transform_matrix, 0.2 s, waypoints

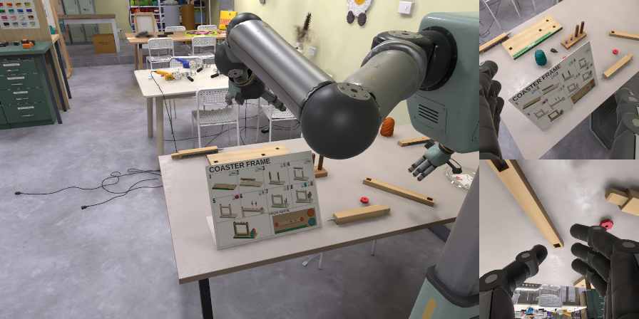R 361 -266 916, 41 12 -90, -35 94 -4, 26, tips 0 -23 145, 23 21 147, 0 21 146, -23 21 146. L 317 453 1295, 62 -46 -64, -66 -75 -10, 126, tips 0 76 145, 23 -74 147, 0 -74 147, -23 -74 147. Base. Camera -496 748 1594, 83 -26 -49, -29 -96 1
right matrix: -0.841 -0.350 0.412 0.361 -0.332 0.936 0.119 -0.266 -0.427 -0.037 -0.904 0.916; gripper: 0.026; thumb: 0.000 -0.023 0.145; index: 0.023 0.021 0.147; middle: 0.000 0.021 0.146; ring: -0.023 0.021 0.146
left matrix: 0.433 -0.656 0.618 0.317 -0.481 -0.748 -0.457 0.453 0.762 -0.100 -0.640 1.295; gripper: 0.126; thumb: 0.000 0.076 0.145; index: 0.023 -0.074 0.147; middle: 0.000 -0.074 0.147; ring: -0.023 -0.074 0.147
base: 0.000 0.000 0.000

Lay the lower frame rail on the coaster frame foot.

right matrix: -0.826 -0.453 0.335 0.395 -0.432 0.891 0.140 -0.285 -0.362 -0.029 -0.932 0.887; gripper: 0.042; thumb: 0.000 -0.032 0.145; index: 0.023 0.030 0.147; middle: 0.000 0.030 0.146; ring: -0.023 0.031 0.146
left matrix: 0.434 -0.656 0.617 0.319 -0.482 -0.748 -0.456 0.453 0.761 -0.100 -0.641 1.295
